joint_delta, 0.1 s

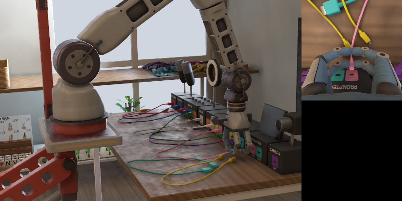R joints 0 49 111 0 20 -89, 781 -1 22, 1 0 -100, 2 100 0, 0, tips 19 -7 129, 18 6 128, -18 12 131, -18 -12 131. Torso joints 446. Base. Camera 70 -1402 527, 28 94 -20, 96 -29 -3

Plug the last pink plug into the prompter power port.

R500501498499499501500t499517486i500473476m500466470r500535470 B500500500
